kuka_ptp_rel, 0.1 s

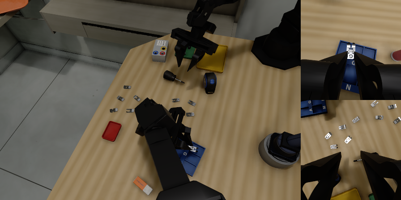R joints 44 10 98 16 54 138, 362 -116 136, 9 39 -92, 98 -20 0, 34. L joints 47 28 90 29 86 45, 253 120 62, -59 -7 -80, -12 99 0, 11. Camera 228 331 645, 30 -45 -84, -89 -45 -7

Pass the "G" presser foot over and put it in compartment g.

R: GRIP(33.8)
L: PTP_REL {A1 0.74, A2 0.63, A3 -0.02, A4 -1.34, A5 0.45, A6 -2.49}
L: GRIP(0.8)
